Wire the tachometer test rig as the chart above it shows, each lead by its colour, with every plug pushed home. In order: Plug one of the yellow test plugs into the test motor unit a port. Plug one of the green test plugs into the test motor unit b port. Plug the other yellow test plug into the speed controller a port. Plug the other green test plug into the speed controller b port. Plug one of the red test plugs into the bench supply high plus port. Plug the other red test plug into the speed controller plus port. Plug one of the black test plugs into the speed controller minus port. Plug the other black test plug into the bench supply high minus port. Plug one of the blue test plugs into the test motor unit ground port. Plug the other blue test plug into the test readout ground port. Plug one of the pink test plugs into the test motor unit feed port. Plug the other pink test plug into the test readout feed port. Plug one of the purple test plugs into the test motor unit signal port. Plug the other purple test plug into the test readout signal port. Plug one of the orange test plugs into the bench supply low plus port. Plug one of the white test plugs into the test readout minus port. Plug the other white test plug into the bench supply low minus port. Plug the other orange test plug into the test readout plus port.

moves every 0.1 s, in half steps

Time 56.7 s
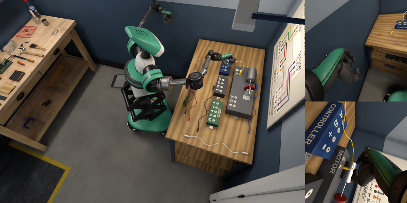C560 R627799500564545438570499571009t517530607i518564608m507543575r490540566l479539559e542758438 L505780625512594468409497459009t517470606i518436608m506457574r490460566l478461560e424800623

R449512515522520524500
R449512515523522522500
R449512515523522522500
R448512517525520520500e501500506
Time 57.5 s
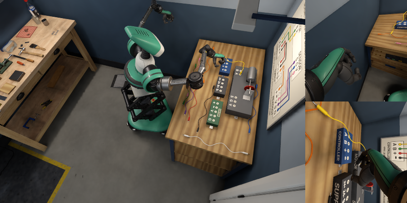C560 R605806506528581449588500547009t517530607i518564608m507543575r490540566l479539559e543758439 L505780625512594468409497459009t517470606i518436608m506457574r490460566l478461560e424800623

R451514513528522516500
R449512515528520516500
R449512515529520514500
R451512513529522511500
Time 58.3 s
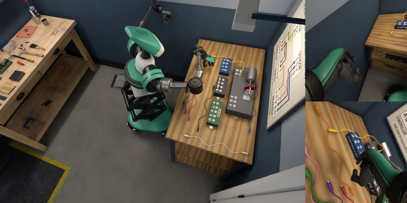C560 R582813514502599485598501519009t517530607i518564608m507543575r490540566l479539559e542763432 L505780625512594468409497459009t517470606i518436608m506457574r490460566l478461560e424800622

R448514514531522508500
R451514513532522506500
R451514513532520504500
R451514513532520504500
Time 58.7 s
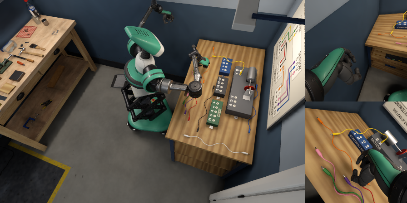C560 R571816518498600509600501505009t517530607i518564608m507543575r490540566l479539559e541767427 L505780625512594468409497459009t517470606i518436608m506457574r490460566l478461560e424800622

R449512515532522504500
R448514514532522501500
R448514514531522498500
R452518512531520498500
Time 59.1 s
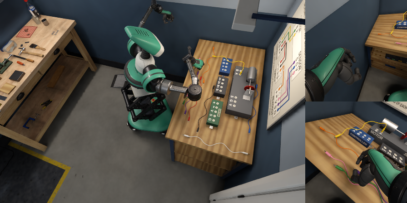C560 R561819522501595532599502490009t517530607i518564608m507543575r490540566l479539559e540772423 L505780625512594468409497459009t517470606i518436608m506457574r490460566l478461560e424800622

R456520513528518498500
R466524510521514498500e500516500
R478524506513510499500
R490520503507504500500
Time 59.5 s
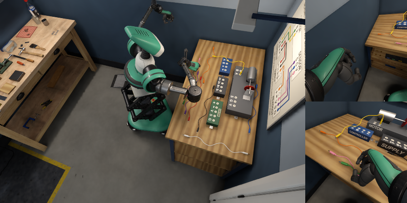C560 R554824524506589545598503481009t517530607i518564608m507543575r490540566l479539559e540776423 L505780625512594468409497459009t517470606i518436608m506457574r490460566l478461560e424800622

R497510500
hold
hold
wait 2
R504506508497500500500
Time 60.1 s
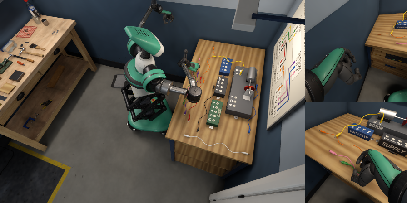C560 R554825524506589545598503481009t517530607i518564608m507543575r490540566l479539559e540777423 L505780625512594468409497459009t517470606i518436608m506457574r490460566l478461560e424800622

R511516515496502499500
R517524525493502500500
R520528530490500500500
R520530530489500502500
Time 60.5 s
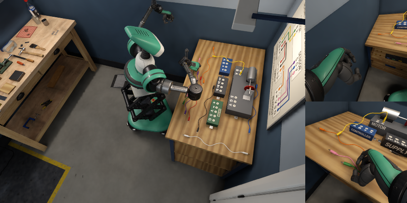C560 R558829529506591541598502481009t517530607i518564608m507543575r490540566l479539559e542778429 L505780625512594468409497459009t517470606i518436608m506457574r490460566l478461560e424800622

R518530523
R511528513497502500500
R504524505
R500518503498500499500e502502507
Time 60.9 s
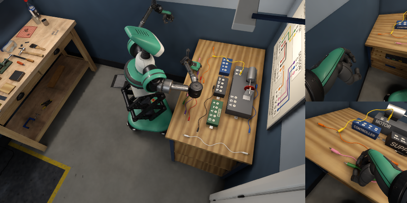C560 R560835532506593537598502480009t517530607i518563608m507543575r490540566l479539559e543781435 L505780625512594468409497459009t517470606i518436608m506457574r490460566l478461560e424800622

R499514502e502498504
Ri499501501
R497512500i499502502
hold
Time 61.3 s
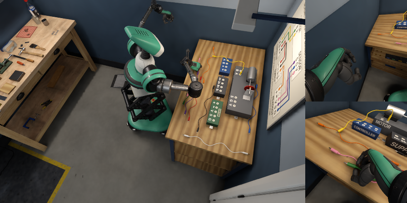C560 R561836532507593537598501480008t517530607i518563606m507543575r490540566l479539559e543780435 L504780625512594468409497459009t517470606i518436608m506457574r490460566l478461560e424800622

Ri499503503
hold
hold
Rt500505500i500498503
Ri500497502
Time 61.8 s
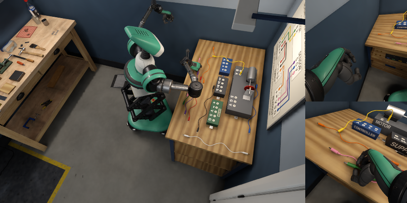C560 R560836532507593537598500480008t517530607i518563606m507543575r490540566l479539559e543780435 L504780625512594468409497459009t517470606i518436608m506457574r490460566l478461560e424800622

hold
Rt500503499i499503501
Ri499503501
Rt500502500
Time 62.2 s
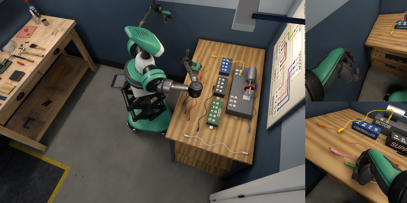C560 R561836532507593537598501480003t517535606i518562606m507543575r490540566l479539559e543780435 L505780624512594468409497459009t517470606i518436608m506457574r490460566l478461560e424800622

Rt500502500
R497510500i499502502
Rt500502500
hold
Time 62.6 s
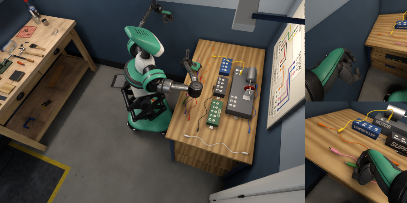C560 R561836532507593537598501480001t517537606i518563605m507543575r490540566l479539559e543780435 L504780625512594468409497459009t517470606i518436608m506457574r490460566l478461560e424800622

hold
Rt500501500i499502502
hold
hold
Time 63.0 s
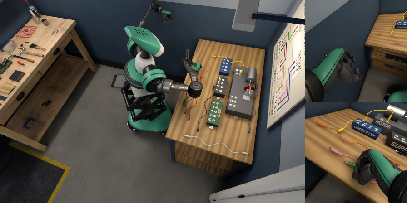C560 R560836532507593537598501480000t517538606i518563605m507543575r490540566l479539559e543780435 L504780625512594468409497459009t517470606i518436608m506457574r490460566l478461560e424800622

Rt500501500
Ri499503503
Rt500498499i499501502m500500499
Rt501500498i500499501m500500498r500500498l500500499
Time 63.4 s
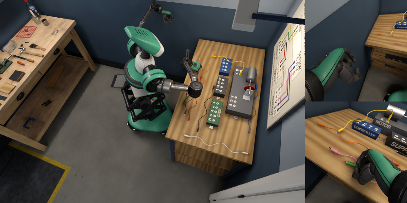C560 R560836532507593537598501480000t517539606i518563605m507543575r490540566l479539559e543780435 L504780625512594468409497459009t517470606i518436608m506457574r490460566l478461560e424800622

Rt500501500i500498502m499500500r499500500l500500501
Ri500498503
Ri499503503m500500501r500500501l500500501
hold
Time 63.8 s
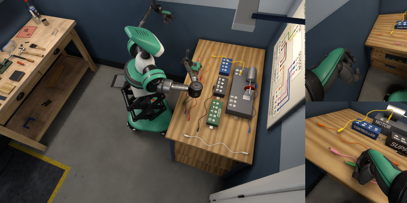C560 R561836532507593537598501480000t517539606i518562606m506543574r490540566l479539560e543780435 L505780624512594468409497459009t517470606i518436608m506457574r490460566l478461560e424800623

hold
Rt500502500
Rt500502500
Rt500503500
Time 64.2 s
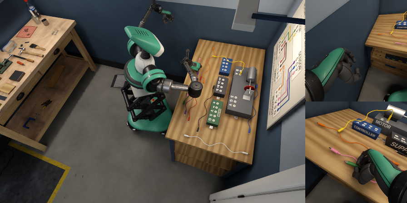C560 R560836532507593537598501480000t517541606i518563606m507543574r490540566l479539560e543780435 L504780625512594468409497459009t517470606i518436608m506457574r490460566l478461560e424800623

hold
Rt500502500
Rt500499500i499501502
Rt501502498i500498501m500500498r500500499l500500498
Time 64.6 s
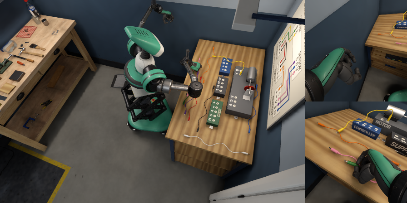C560 R560836532507593537598501480000t517542607i518563606m507543574r490540566l479539560e543780435 L504780625512594468409497459009t517470606i518436608m506457574r490460566l478461560e424800622

Rt501505496i501495499m500500497r500500497l501500497
Rt501506496i501495499m500500497
R497506500m500500497r500500497l501501497
R497502500m500500497r500500497
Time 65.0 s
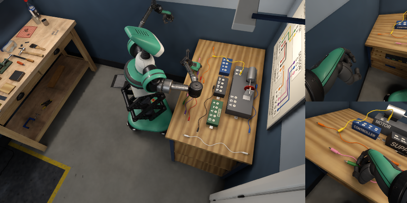C560 R561836532507593537598501480000t518542606i518563605m507543570r490540562l479540556e543780435 L504780625512594468409497459009t517470606i518436608m506457574r490460566l478461560e424800623

R497492500m500500497l500500498
R497482500m500500497r500500497l500500498
R499466502
R500452500t501506496i501494498m500500497r500501497l500501498
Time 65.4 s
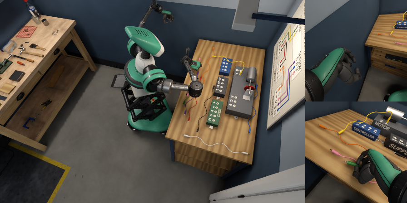C560 R560831532506593537598502480000t518542606i518563607m507544567r491540559l479540554e543779435 L505780625512594468409497459009t517470606i518436608m506457574r490460566l478461560e424800623

R500446500
R500452500m500500497l500501498e501474496
R500466500m500501498r499501498
R500482500t501505497i501495498m500501498
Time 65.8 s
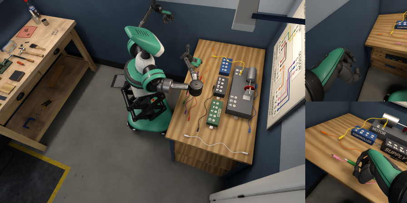C560 R560822532506593537598502480000t518544605i518561607m507544564r490541557l479541552e544774434 L505780625512594468409497459009t517470606i518436608m506457574r490460566l478461560e424800623

Rl500501499
Rm500501499r500502499
Rt501506497
hold
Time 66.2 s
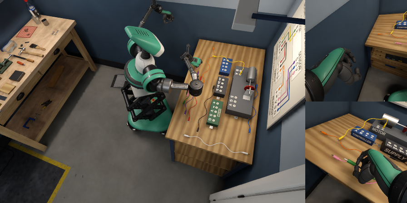C560 R560822532506593537598502480000t518544605i519561607m507545563r490543556l478542551e544774434 L505780625512594468409497459009t517470606i518436608m506457574r490460566l478461560e424800623

hold
hold
hold
hold
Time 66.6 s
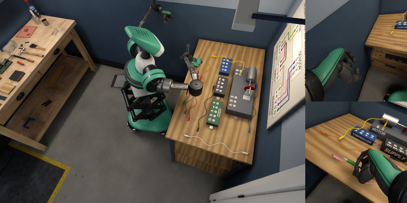C560 R560822532506593537598502480000t518544605i519561607m507545563r490543556l478542551e544774434 L505780625512594468409497459009t517470606i518436608m506457574r490460566l478461560e424800623

hold
hold
hold
hold
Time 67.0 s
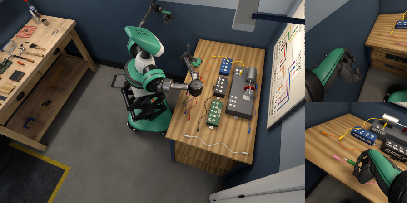C560 R560822532506593537598502480000t518544605i519561607m507545563r490543556l478542551e544774434 L505780625512594468409497459009t517470606i518436608m506457574r490460566l478461560e424800623

hold
hold
hold
hold
